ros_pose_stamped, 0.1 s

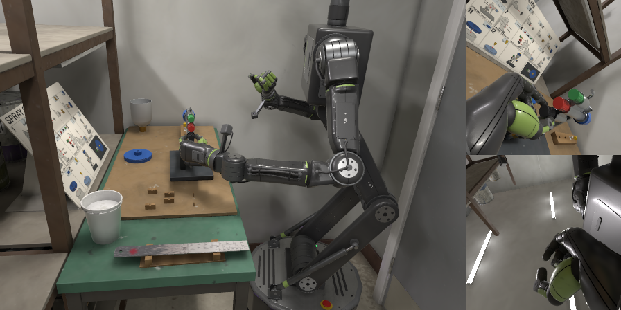R 289 -51 306, 64 30 70, -51 85 10, 5, tips 18 33 106, 18 62 108, 7 44 74, -10 40 66, -21 39 59. L 457 247 147, 26 -97 0, -97 -26 1, 9, tips 16 -30 124, 15 -64 126, 7 -45 69, -10 -41 62, -21 -40 56. Base. Camera 242 1243 534, 7 -91 -40, -99 -10 4
right_pose: {position: {x: 0.2892, y: -0.0515, z: 0.3059}, orientation: {x: -0.057, y: 0.381, z: 0.264, w: 0.884}}
right_gripper: {position: 0.0048}
right_thumb: {thumb_x: 0.0175, thumb_y: 0.0329, thumb_z: 0.1062}
right_index: {index_x: 0.0181, index_y: 0.0616, index_z: 0.1082}
right_middle: {middle_x: 0.0065, middle_y: 0.0440, middle_z: 0.0743}
right_ring: {ring_x: -0.0099, ring_y: 0.0400, ring_z: 0.0658}
right_little: {little_x: -0.0210, little_y: 0.0389, little_z: 0.0594}
left_pose: {position: {x: 0.4573, y: 0.2471, z: 0.1472}, orientation: {x: 0.562, y: -0.426, z: 0.561, w: 0.434}}
left_gripper: {position: 0.0092}
left_thumb: {thumb_x: 0.0157, thumb_y: -0.0299, thumb_z: 0.1245}
left_index: {index_x: 0.0152, index_y: -0.0637, index_z: 0.1257}
left_middle: {middle_x: 0.0071, middle_y: -0.0446, middle_z: 0.0692}
left_ring: {ring_x: -0.0098, ring_y: -0.0412, ring_z: 0.0620}
left_little: {little_x: -0.0211, little_y: -0.0402, little_z: 0.0561}
base: {forward: 0.0000, left: 0.0000, turn_left: 0.000}

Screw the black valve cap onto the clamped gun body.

right_pose: {position: {x: 0.2892, y: -0.0515, z: 0.3059}, orientation: {x: -0.058, y: 0.381, z: 0.264, w: 0.884}}
right_thumb: {thumb_x: 0.0180, thumb_y: 0.0327, thumb_z: 0.1063}
right_index: {index_x: 0.0180, index_y: 0.0620, index_z: 0.1082}
right_middle: {middle_x: 0.0065, middle_y: 0.0441, middle_z: 0.0745}
right_little: {little_x: -0.0207, little_y: 0.0389, little_z: 0.0595}
left_pose: {position: {x: 0.4573, y: 0.2472, z: 0.1472}, orientation: {x: 0.562, y: -0.426, z: 0.561, w: 0.434}}
left_gripper: {position: 0.0000}
left_thumb: {thumb_x: 0.0137, thumb_y: -0.0409, thumb_z: 0.1225}
left_index: {index_x: 0.0169, index_y: -0.0523, index_z: 0.1235}
left_middle: {middle_x: 0.0070, middle_y: -0.0446, middle_z: 0.0684}
left_ring: {ring_x: -0.0099, ring_y: -0.0412, ring_z: 0.0612}
left_little: {little_x: -0.0208, little_y: -0.0403, little_z: 0.0563}
